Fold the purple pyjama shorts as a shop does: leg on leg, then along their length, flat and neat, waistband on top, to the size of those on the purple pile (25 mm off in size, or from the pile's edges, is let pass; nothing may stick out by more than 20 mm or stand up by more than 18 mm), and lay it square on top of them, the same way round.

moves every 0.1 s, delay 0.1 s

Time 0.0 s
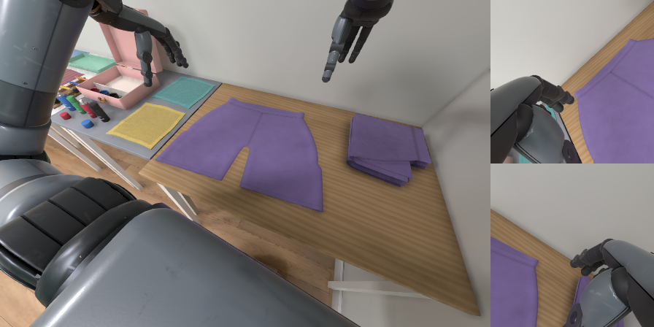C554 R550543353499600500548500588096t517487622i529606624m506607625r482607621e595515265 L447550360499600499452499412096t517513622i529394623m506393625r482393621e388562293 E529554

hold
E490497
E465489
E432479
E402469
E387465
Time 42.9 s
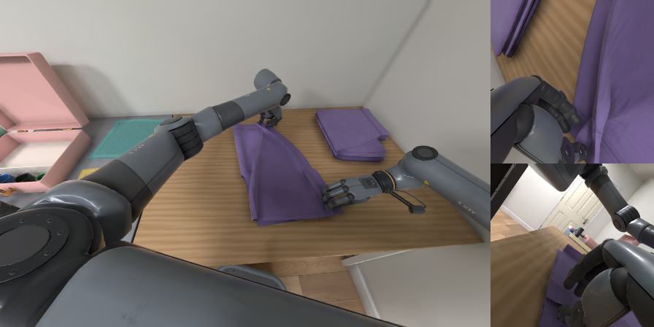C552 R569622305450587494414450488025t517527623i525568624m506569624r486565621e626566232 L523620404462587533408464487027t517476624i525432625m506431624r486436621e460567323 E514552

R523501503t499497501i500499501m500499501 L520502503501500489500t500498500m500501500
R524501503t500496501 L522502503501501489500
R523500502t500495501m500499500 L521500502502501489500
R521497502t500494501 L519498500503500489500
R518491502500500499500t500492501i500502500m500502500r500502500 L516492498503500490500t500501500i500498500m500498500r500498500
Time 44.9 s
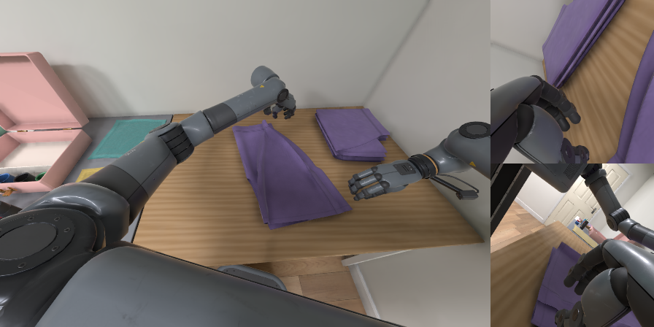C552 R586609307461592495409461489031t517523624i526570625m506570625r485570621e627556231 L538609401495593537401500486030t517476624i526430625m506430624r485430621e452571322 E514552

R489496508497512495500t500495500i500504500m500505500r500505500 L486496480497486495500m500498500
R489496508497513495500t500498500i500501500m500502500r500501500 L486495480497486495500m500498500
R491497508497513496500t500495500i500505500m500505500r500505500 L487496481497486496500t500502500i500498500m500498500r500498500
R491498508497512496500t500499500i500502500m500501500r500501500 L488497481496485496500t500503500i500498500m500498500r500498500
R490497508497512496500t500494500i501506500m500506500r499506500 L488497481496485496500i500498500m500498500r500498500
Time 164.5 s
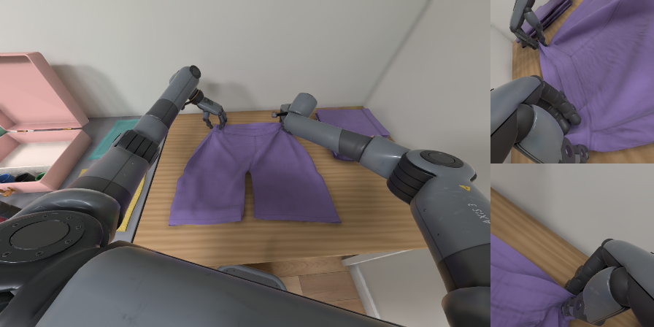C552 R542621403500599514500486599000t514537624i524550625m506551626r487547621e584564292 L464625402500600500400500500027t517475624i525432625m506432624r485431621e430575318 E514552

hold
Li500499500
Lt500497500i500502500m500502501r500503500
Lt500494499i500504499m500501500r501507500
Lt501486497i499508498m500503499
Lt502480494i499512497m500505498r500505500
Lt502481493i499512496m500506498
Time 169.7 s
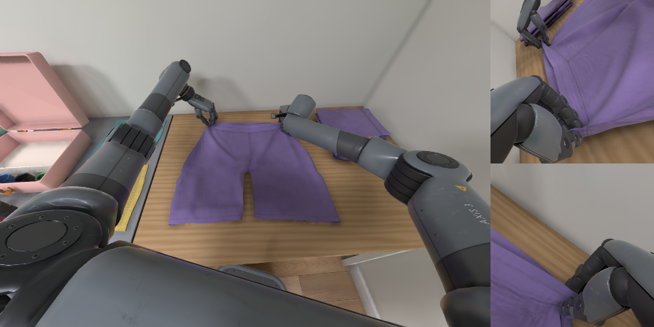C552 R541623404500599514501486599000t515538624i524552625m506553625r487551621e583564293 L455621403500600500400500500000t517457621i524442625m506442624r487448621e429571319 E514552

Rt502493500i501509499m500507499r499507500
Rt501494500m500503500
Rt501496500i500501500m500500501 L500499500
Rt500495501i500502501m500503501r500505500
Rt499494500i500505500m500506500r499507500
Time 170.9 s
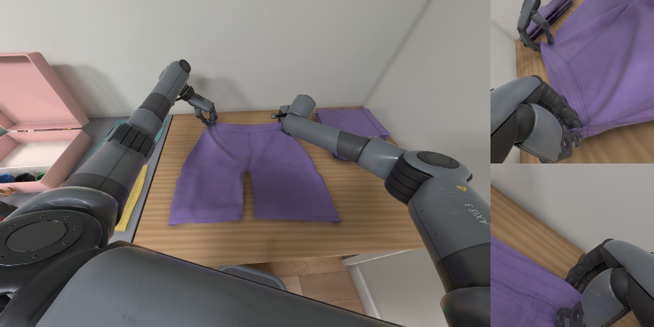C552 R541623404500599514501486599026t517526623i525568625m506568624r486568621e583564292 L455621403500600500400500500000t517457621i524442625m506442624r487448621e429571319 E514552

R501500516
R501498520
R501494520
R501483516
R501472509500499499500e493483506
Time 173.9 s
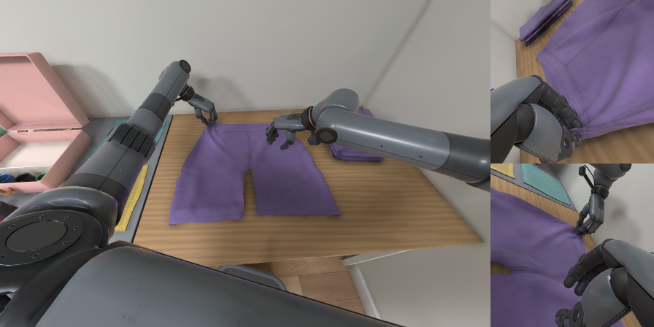C552 R526600349492599507420490559028t517524623i526569625m506569624r485569621e614546271 L455621403500600500400500500000t517457621i524442625m506443624r487448621e429571319 E514552

R477503466499488499500
R477502466499489499500
R476502466499489498500
R477502466500488498500
R476502466500488499500e496499506
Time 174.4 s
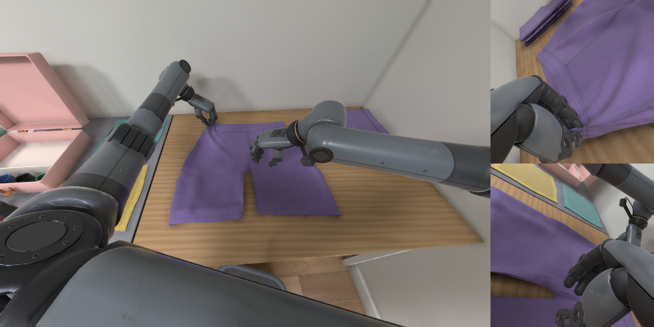C552 R513601331494600505409492540028t517524623i526569625m506569624r485569621e613547271 L455621403500600500400500500000t517457621i524442625m506443624r487448621e429571319 E514552

R476503466499489499500
R473505468499490499500
R470507470499491499500
R468508471499491499500
R468508471499491499500
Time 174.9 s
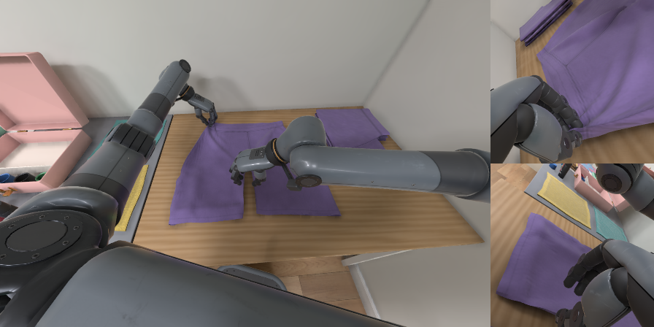C552 R499604313495600503402495521028t517524623i526569625m506569624r485569621e609548277 L455621403500600500400500500000t517457621i524442625m506443624r487448621e429571319 E514552

R468508470499491499500
R469509470499492499500e475506520
R468509470499492499500e473507520
R470508472499492499500
R482504483499495499500
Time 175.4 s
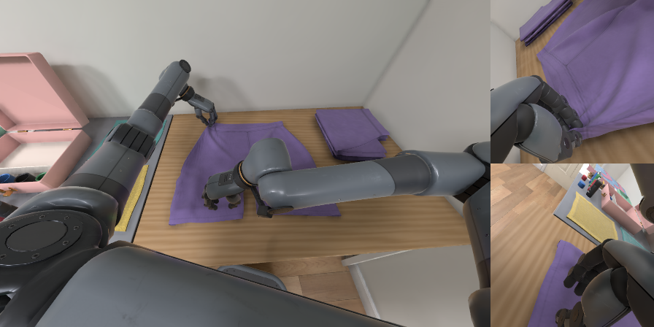C552 R481609296498600501400498505028t517524623i526569625m506569624r485569621e596553288 L455621403500600500400500500000t517457621i524442625m506443624r487448621e429571319 E514552

R494501495
hold
R501500500
R498500500
R482501502500499500500
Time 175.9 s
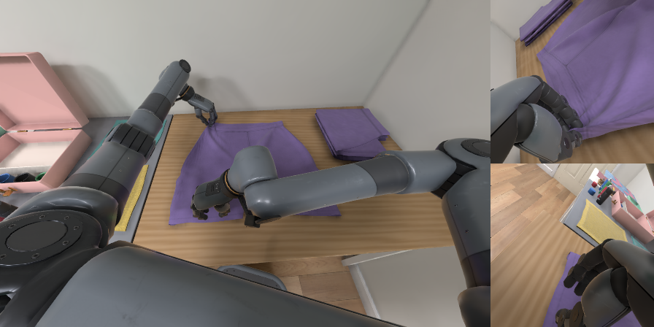C552 R477610292499600500400499500028t517524623i526569625m506569624r485569621e591554290 L455621403500600500400500500000t517457621i524442625m506443624r487448621e429571319 E514552

R466501504500498500500
R458501504500497500500
R456501505500497501500
R457502504500497501500
R459503504
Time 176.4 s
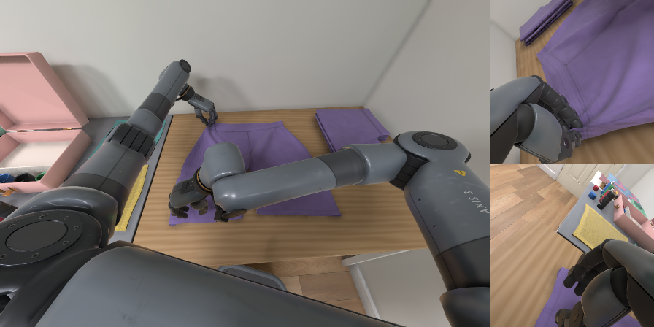C552 R460610294499600500400499496028t517524623i526569625m506569624r485569621e575556297 L455621403500600500400500500000t517457621i524442625m506443624r487448621e429571319 E514552

R462510504501499501500
R468516503
R482512502
hold
R500500500
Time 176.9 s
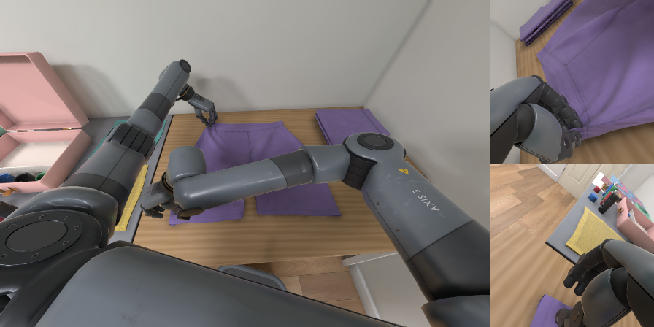C552 R442616295499600500400499494028t517524623i526569625m506569624r485569621e557560299 L455621403500600500400500500000t517457621i524442625m506443624r487448621e429571319 E514552

R501500500500500500500
hold
hold
R496512501
R492523502
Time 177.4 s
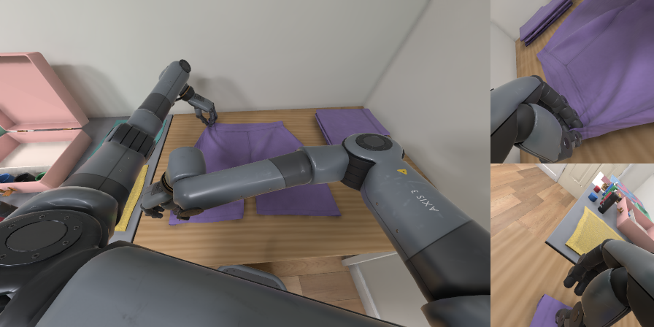C552 R442616295499600500400499494028t517524623i526569625m506569624r485569621e557560299 L455621403500600500400500500000t517457621i524442625m506443624r487448621e429571319 E514552

R493523502
R498516501
R500509500
hold
hold
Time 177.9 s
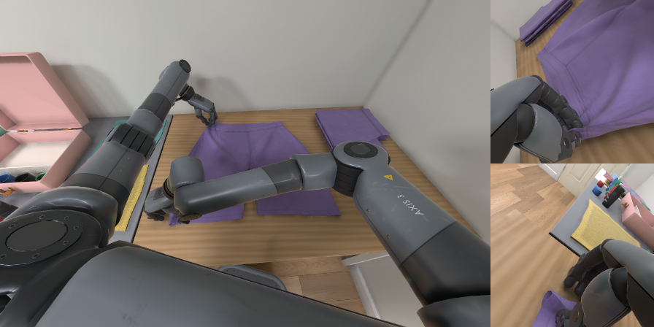C552 R439624296498600500400498494028t517524623i526569625m506569624r485569621e553564299 L455621403500600500400500500000t517457621i524442625m506443624r487448621e429571320 E514552

Rt500500501
R501504500t500502501i500497500m500497500r500498500
R503504500t500503500i500498500m500499500r501494500
R504505500t501512497i499493498m500496499r501493500
R504505500t500504500i500496500m500496500r500497500
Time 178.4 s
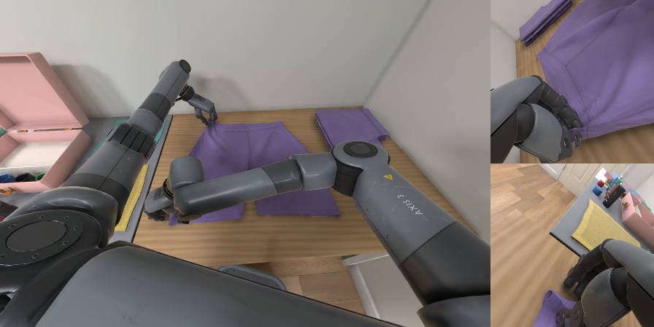C552 R440624296499600500400499494025t516526624i525567625m506567625r486567621e554564299 L455621403500600500400500500000t517457621i524442625m506443624r487448621e429571320 E514552

R504504500t501506499i500497500m500498500r500497500
R503504500t502516496i499492498m500496499
R504504500t504529487i499483493m500491496r500496500
R504503500t505532485i498481492m500489496e504498500
R503502500t504523488m500491497r500497500
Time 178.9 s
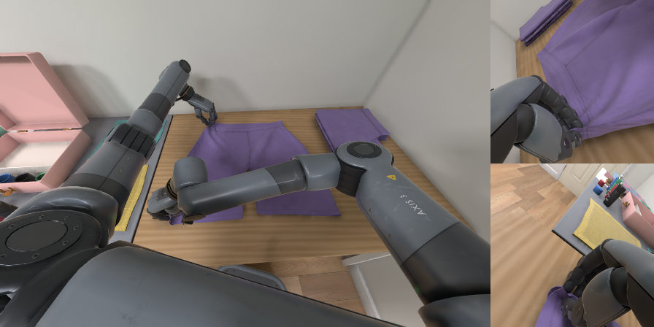C552 R442625296499600500400499494001t517543619i525559623m506561623r486561621e556564299 L455621403500600500400500500000t517457621i524442625m506443624r487448621e429571320 E514552

R502501500t504520490i499483493r500498500
Rt504521489i498482493m500492497r500497500
Ri498481492r500497500
Rt504521489i498480492m500491497r500497500
Rt504522488
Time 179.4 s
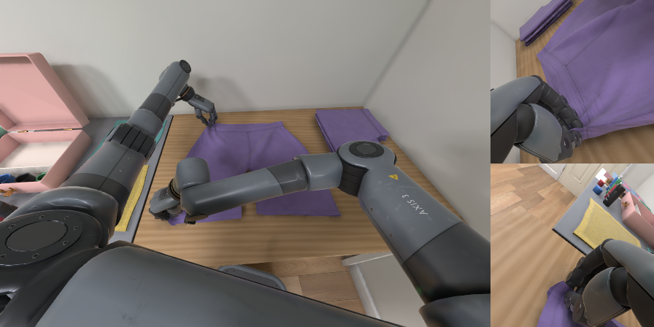C552 R442625296498600500400498494000t517547618i525559623m506558623r487557621e556564299 L455622403500600500400500500000t517457621i524442625m506443624r487448621e429571319 E514552

Ri498479492r500498500
Rt504523487i498479491m500490496r500498500
hold
Rt505524487i498478491m500490496r500498500
hold
Rt505525486i498478490
Rt505526485m500489495r500499500
R501502499i498477489r500499500
R500499499
R499496499
R498493499
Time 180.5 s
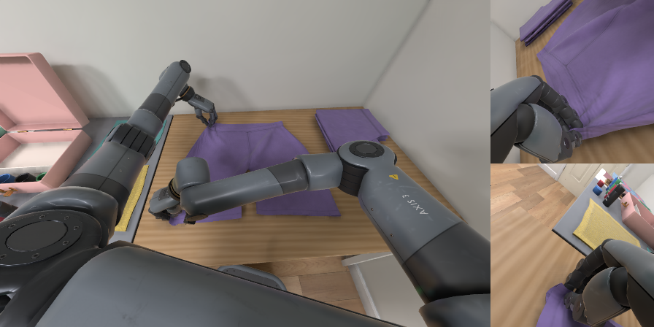C552 R442625296498600500400498494000t517546619i524557625m506556624r487552621e556564299 L455622403500600500400500500000t517457621i524442625m506443624r487448621e429571319 E514552

R498492499
R498492500
R497493500
R497493500
R497493500
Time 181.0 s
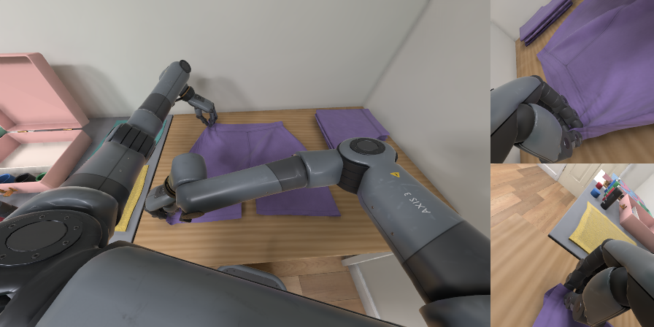C552 R441621296498600500400498494000t517546620i524557625m506556624r487552621e555562299 L455622403500600500400500500000t517457621i524442625m506443624r487448621e429571319 E514552

hold
R499499499
hold
hold
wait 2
R501487500 L502492500
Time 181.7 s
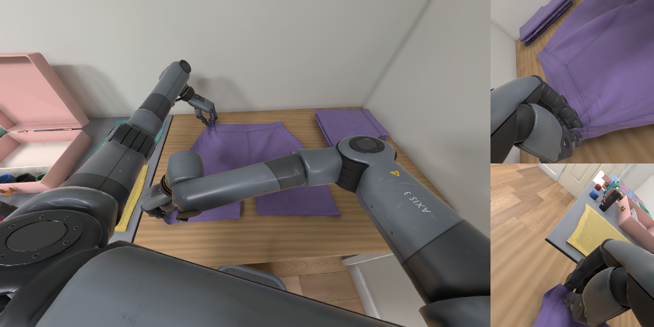C552 R440620296498600500400498494000t517546620i524557625m506556624r487552621e555561299 L455622403500600500400500500000t517457621i524442625m506443624r487448621e429571319 E514552

R502475500500500501500 L505485500
R507473500500500502500 L508482500500500501500
R513475500 L510484499500499502500
R518476501500500502500 L512485500501499502500
R521475501500500502500 L513485500501500502500
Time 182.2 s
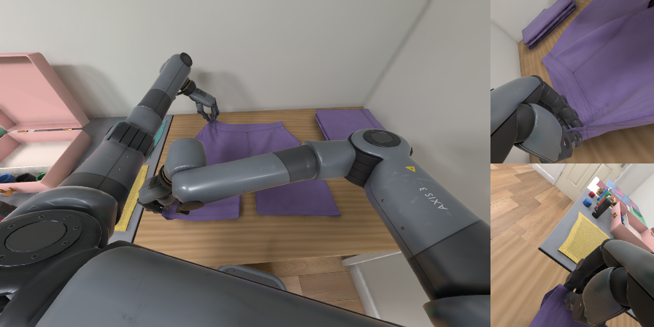C552 R443609296496600500400496494000t517546620i524557625m506556624r487552621e559557300 L458615403498600501400498500000t517457621i524442625m506443624r487448621e429570320 E514552

R525473501500500502500 L517483500501500502500
R529471501500500503500 L520482501501499502500
R533470501499500504500 L522481501501499503500
R536470501499500504500e540488488 L524480501502499503500
R538470502500500503500e541489485 L525480500502499504500
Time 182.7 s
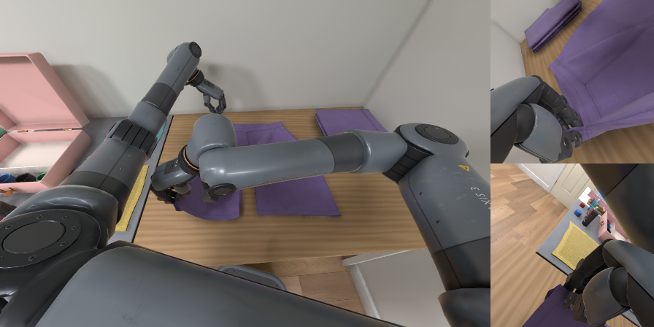C552 R457594297490600500401490494000t517546620i524557625m506556624r487552621e576553297 L468606404494600502400494499000t517457621i524442625m506443624r487448621e431569321 E514552

R539470502500500503500e540491482 L526481500502499504500
R539472502499500504500 L526482501502499503500e511492506
R539473502499499504500 L526483501502499503500r500501500e512489507
R540474502500499504500 L526483501502499503500e514488506
R539476502500500503500 L525484501501500503500
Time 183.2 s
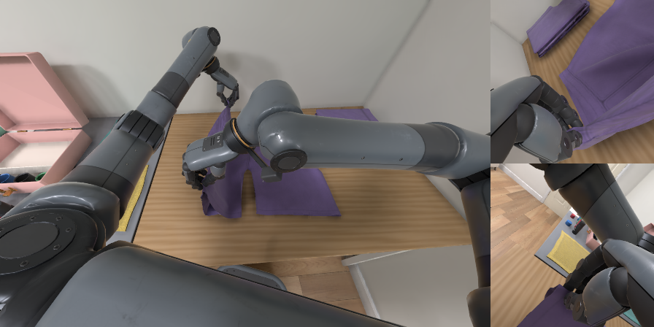C552 R478578298482598499402482494000t517546620i524557625m506556624r487552621e598548287 L481596405487599506401487496000t517457621i524442625m506443624r487448621e437564323 E514552

R538478502499500503500r500499500 L525485501502500503500
R537479502499500504500 L524486501502499504500
R536480502499500504500 L524487500502499504500i498524489
R533481502499500503500 L521488500502499503500t505469483
R521488501 L513493500
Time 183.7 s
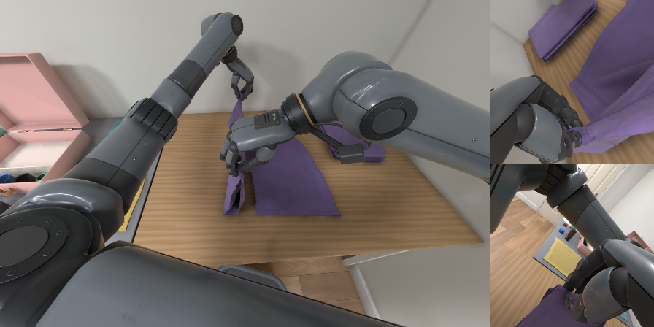C552 R499566299475597499403475494000t517546620i524557625m506556624r487551621e614549271 L495588405480598509402480495000t517457621i524442625m506443624r487449621e446558325 E514552

L504497500m500511495
Li498525489
hold
R500499500 Lm500512494
Lt505468482i498525488r500501500
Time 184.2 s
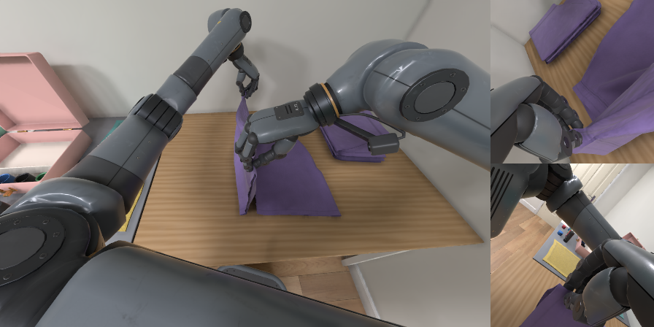C552 R504563300474596498404474495000t517546620i524557625m506556624r487551621e616549267 L498586405479597509402480494000t517457621i524442625m506443624r487449621e449557326 E514552

R501499500
L500500500
hold
R501499500
hold
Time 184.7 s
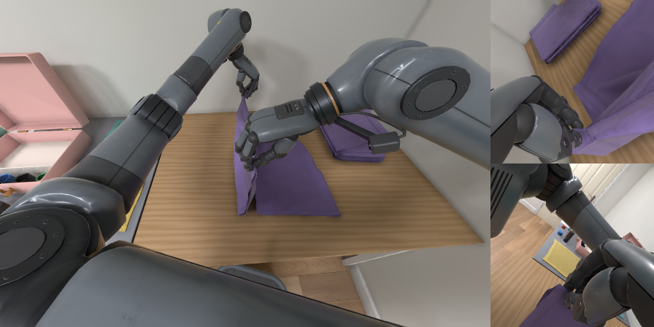C552 R504562300474596498404474494000t517546620i524557625m506556624r487551621e616549267 L498586406479597509402480494000t517457621i524442625m506443624r487450621e449557326 E514552

hold
hold
hold
hold
hold
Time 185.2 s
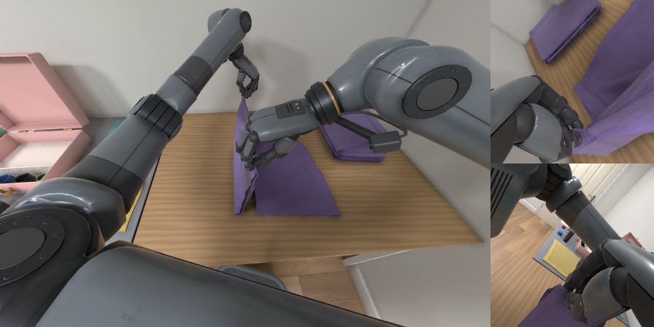C552 R504562300474596498404474495000t517546620i524557625m506556624r487551621e616549267 L498586406479597509402480494000t517457621i524442625m506443624r487450621e449557326 E514552

hold
hold
hold
hold
hold
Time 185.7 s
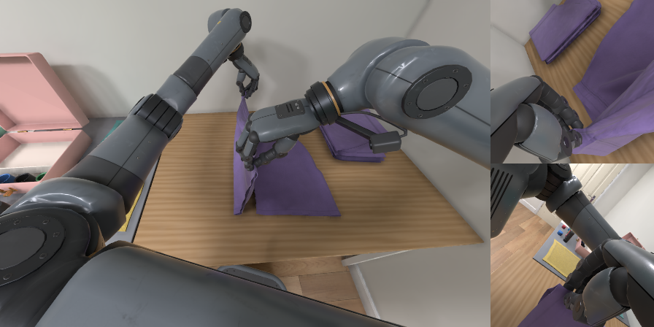C552 R504562300474596498404474495000t517546620i524557625m506556624r487551621e616549267 L498586406479597509402480494000t517457621i524442625m506443624r487450621e449557326 E514552

hold
hold
hold
hold
hold
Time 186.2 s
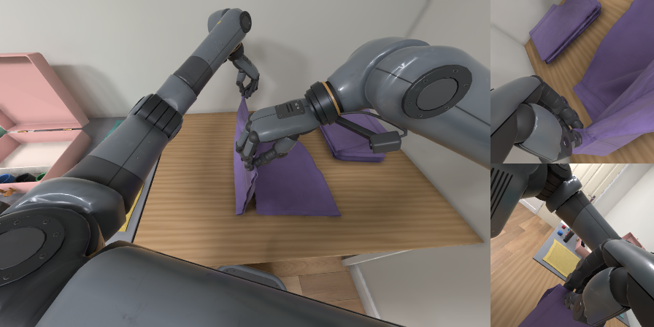C552 R504562300474596498404474495000t517546620i524557625m506556624r487551621e616549267 L498586406479597509402480494000t517457621i524442625m506443624r487450621e449557326 E514552

hold
hold
hold
hold
hold
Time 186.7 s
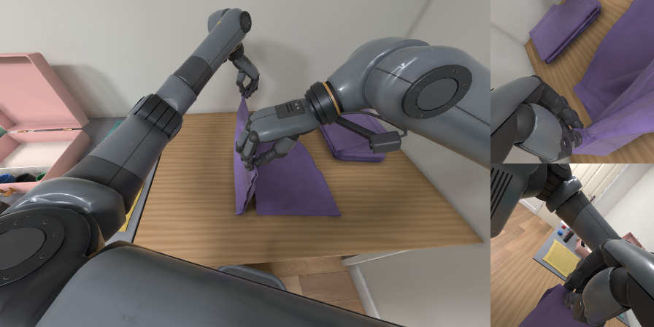C552 R504562300474596498404474495000t517546620i524557625m506556624r487551621e616549267 L498586406479597509402480494000t517457621i524442625m506443624r487450621e449557326 E514552

R499500500 L499499500 B500500499
R498500500 L497499500 B500500497
R498500500500499500500 L496500500500499500500 B500500493
R498499499 L495500500 B500500490
R497499499500499501500 L493500500500499501500 B500500487
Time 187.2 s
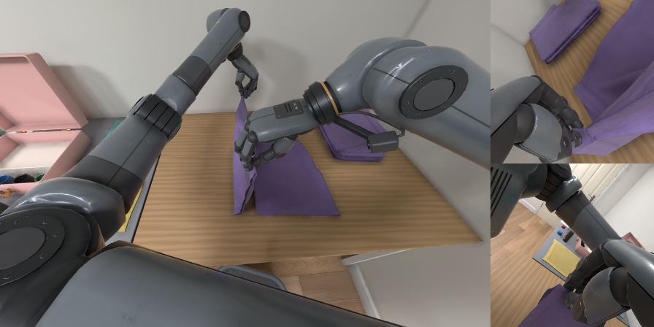C552 R504562300474596498404474494000t517546620i524557625m506556624r487551621e616549267 L497586406479597509402480494000t517457621i524442625m506443624r487450621e448557326 E514552

R496500500500498501500 L490499499500499501500 B500500484
R494500501500498500500 L486499499500498500500 B500500482
R492499501500498500500 L482500500500497499500 B500500481
R490499500500497500500 L479500500500496500500 B500500480
R490500500501496500500 L476500499500496500500 B500500478
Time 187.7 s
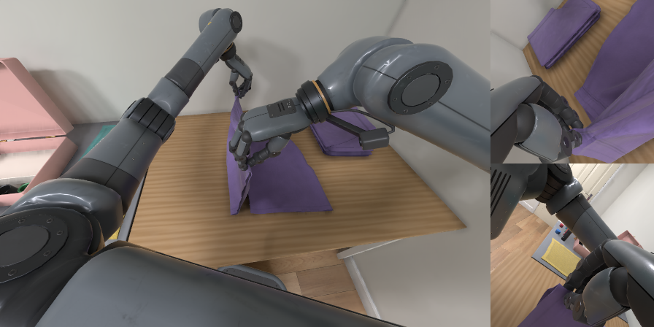C552 R501562300473596497404473491000t517546620i524557625m506556624r487551621e613550271 L490586405479597509403479490000t517457621i524442625m506443624r487450621e443559325 E514552

R490500500501496500500 L475500498500496500500 B500500477
R489499500500496500500 L474499498500496500500 B500500478
R488499500500496500500 L473499498500496500500 B500500478
R487500500500496500500 L472500497500496500500 B500500478
R488500499500496500500e491497510 L473500496499496500500 B500500479
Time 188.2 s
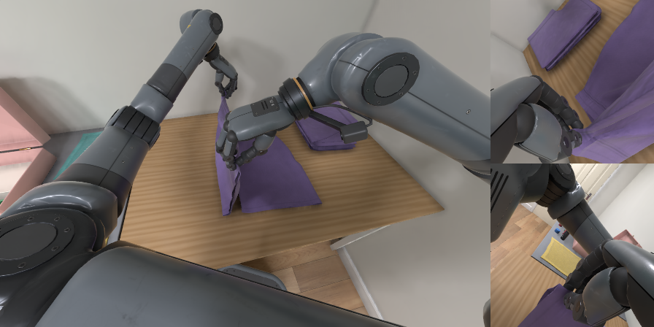C552 R495562300474596495405473483000t517546620i524557625m506556624r487551621e608550277 L477586405478597507404480483000t516457621i524442625m506443624r487450621e433562323 E514552

R489500499500496500500 L474500496499496500500 B500500481
R489499499500496500500 L475500496500496501500 B500500483
R490499499500496500500 L476499496500496500500 B500500486
R490500499500497500500 L478500496500497500500 B500500488
R491500499500497500500 L482500496500497500500 B500500491
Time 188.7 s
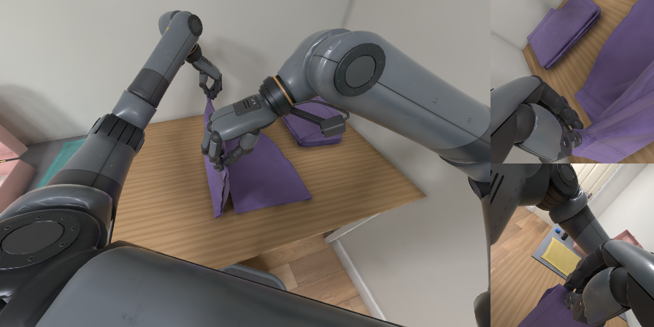C552 R489562300474596493407474476000t517546620i524557625m506556624r487551621e602550283 L462586402477597505405479475000t516457621i524442625m506443624r487450621e424565320 E514552

R494499499 L485499497 B500500493
R496499498500498501500 L489500498500498500500
R496500499 L491499498
R496500500500499500500 L492499498500499500500
L494500498
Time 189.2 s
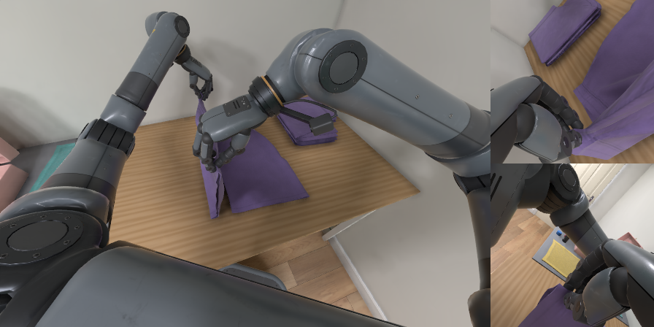C552 R485562299474596492408473472000t517546620i524557625m506556624r487551621e599550285 L455586401477597504406479471000t516457621i524442625m506443624r487450621e419566317 E514552

R499499499 L497500499
hold
hold
L500500500
R500500500
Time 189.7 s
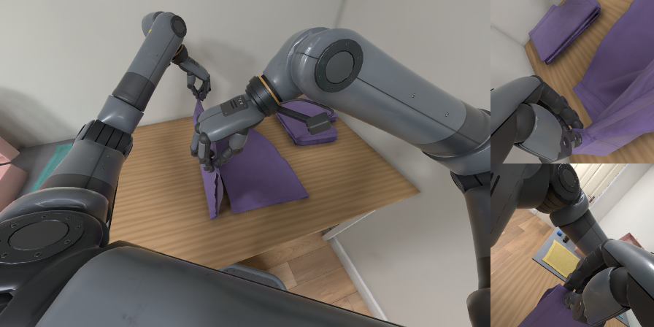C552 R485562299474596492408473472000t517546620i524557625m506556624r487551621e599550286 L453586400477597504406479471000t516457621i524442625m506443624r487450621e418567317 E514552

hold
hold
hold
hold
hold
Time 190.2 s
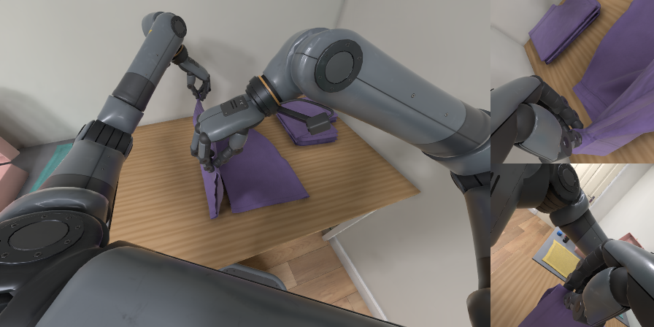C552 R485562299474596492408473472000t517546620i524557625m506556624r487551621e599550286 L453586401477597504406479471000t516457621i524442625m506443624r487450621e418567317 E514552

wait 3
R510492504500500501500 L507497501503501502500
R521486509500500502500 L514497503506501504500
R530496511499500503500 L520502504505501505500
R534511510499500503500 L522509505503501504500
R531519510499500503500 L520513506501501503500i498525488
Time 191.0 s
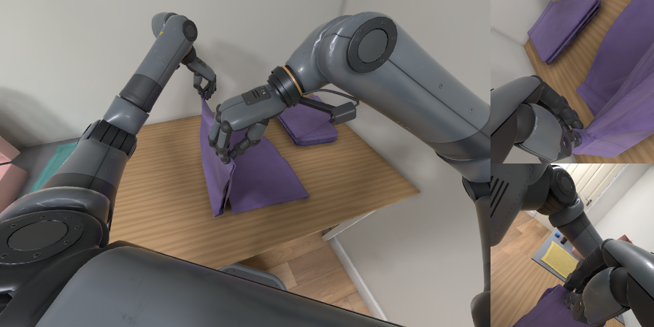C552 R494560303471595491409470472000t517546620i524557625m506556624r487551621e603552282 L459586402472595510407476471000t516457621i524442625m506443624r487450621e420567317 E514552

R527522508499500503500 L516513506501500503500
R524522507499500502500 L515512505501500503500
R524521506499499502500e512511482 L515512504501501502500
R523520506499500502500 L514511503501501502500
R521519506499500502500 L513510503501500502500
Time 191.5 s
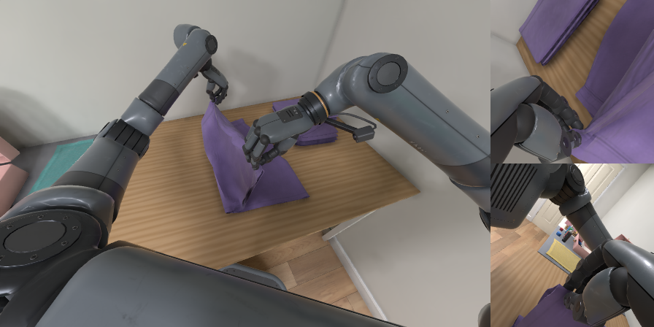C552 R508572307466593489411464472000t517546620i524557625m506556624r487551621e611561271 L468593405467594512408472472000t516457621i524443625m506443624r487450621e426568319 E514552

R520519506 L512510504501500502500
R519519505500500501500t505527485 L512510504501500502500
R519519505499500502500 L512510503501501502500
R519519505499500502500 L512510503501501502500
R519519505500500502500m500489495 L512510503501500502500
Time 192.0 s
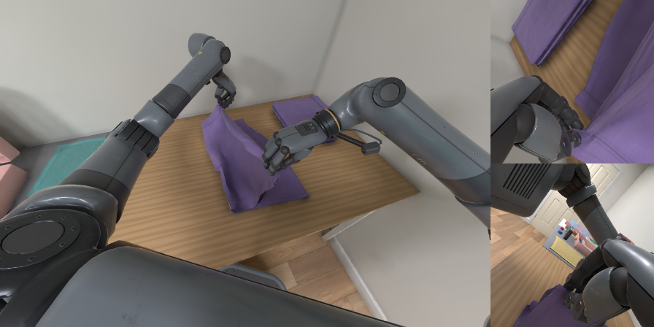C552 R519583310462592488412460473000t517546620i524557625m506556624r487551621e615567263 L474599407464592514409469472000t516457621i524443625m506443624r487450621e431569321 E514552

R519519506500500502500 L512510503501500503500
R519519505499500501500 L511510504
R518518505499500501500e503503492 L511511503501501502500
R517518505499500501500e503503492 L511511503501501502500
R518520505500500502500e502505492 L512511503501501502500
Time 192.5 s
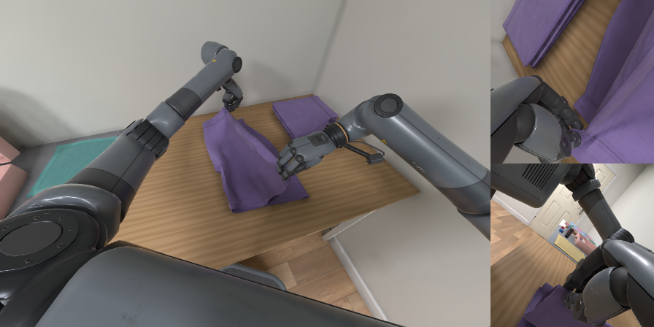C552 R529593313459590487414457473000t517546620i524557625m506556624r487551621e617571257 L481605409460590515410465472000t515457621i524443625m506443624r487450621e437570322 E514552

R523526507499500502500 L514514504501500502500
R527531508499500502500 L517517505501500503500
R526531508499500503500 L516517505501501503500
R521525506 L513514504501501502500
R512514503 L507508502501500501500
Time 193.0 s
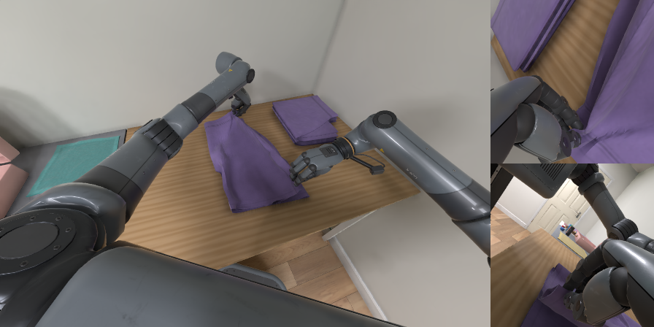C552 R541608317454588486416452474000t517546620i524557625m506556624r487551621e617576253 L489613411456588517412461473000t515457621i524443625m506443624r487450621e445570323 E514552

hold
R500500500500500500500
hold
hold
hold
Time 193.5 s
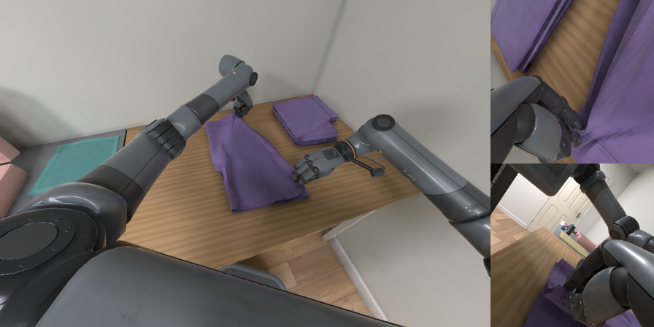C552 R543610318454588485416452474000t517546620i524557625m506556624r487551621e616577253 L490614412456588517412461473000t515457621i524443625m506443624r487450621e448570323 E514552

hold
R499499499 L499500500
R499500500
hold
hold
hold
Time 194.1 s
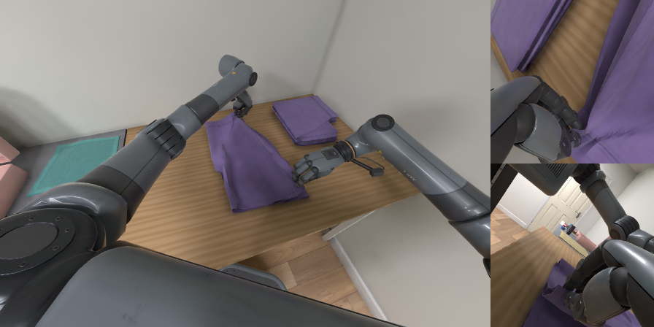C552 R543610318454588485416452474000t517546620i524557625m506556624r487551621e616577253 L490615412456588517412461472000t515457621i524443625m506443624r487450621e447570323 E514552

L500500500
hold
L500500500
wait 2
R505505500 L502503501500500501500
R510510501500500501500 L504506501
R512513502 L506508502501501501500
R511512502500500501500 L506508502501501501500
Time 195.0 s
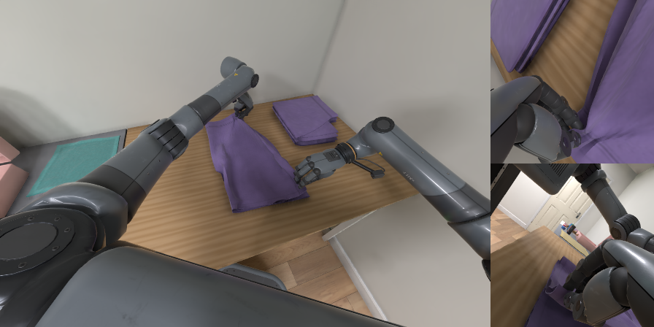C552 R546613318453587485417451474000t517546620i524557625m506556624r487552621e616578253 L491617412455588517412460473000t515457621i524443625m506443624r487450621e449570323 E514552

R509513502 L506508501
R508512501 L504507501
R507512500 L504508501
R506512500 L504508501
R504508500e500499501 L502505500
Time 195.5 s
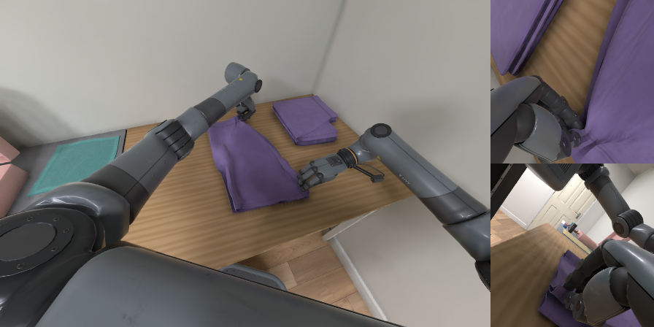C552 R550620319452587485417450474000t517546620i524557625m506556624r487552622e615580252 L494621413454587518413460473000t515457621i524443625m506443624r487450621e453570323 E514552

hold
hold
hold
hold
hold
hold
